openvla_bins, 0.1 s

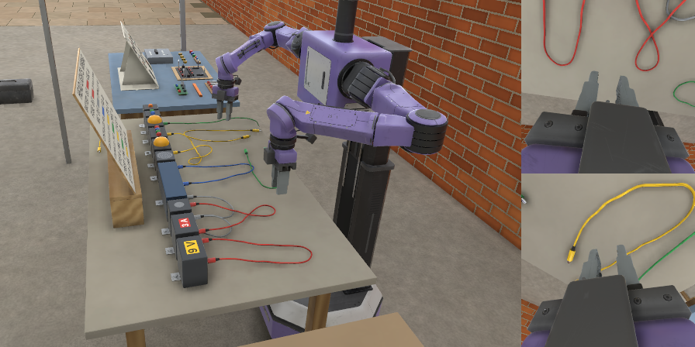R -147 -230 1850, -8 91 41, -94 -20 27, 27. L 51 35 1253, -5 88 47, -30 -47 83, 30. Base. Camera 1569, 5 -88 -47

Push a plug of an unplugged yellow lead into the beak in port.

135 127 132 128 97 112 73 128 128 128 128 128 128 81 128 128 128
